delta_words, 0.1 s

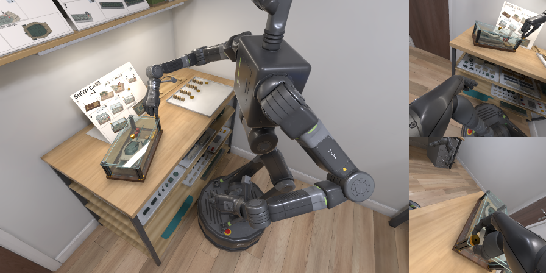R -249 675 843, -2 100 -3, -11 -4 -99, 8, tips 7 30 125, 24 60 126, 7 45 69, -10 41 63, -21 41 56. L 90 750 438, 14 66 74, 98 -21 1, 96, tips 15 12 123, 21 -106 124, 4 -106 125, -13 -107 122, -28 -104 102. Base. Camera 804, 0 70 71, 100 -1 0

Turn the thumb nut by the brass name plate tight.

R right 0 close 8t513515495i495486494m500500499r500500500l500500500 L right 0 B500500500
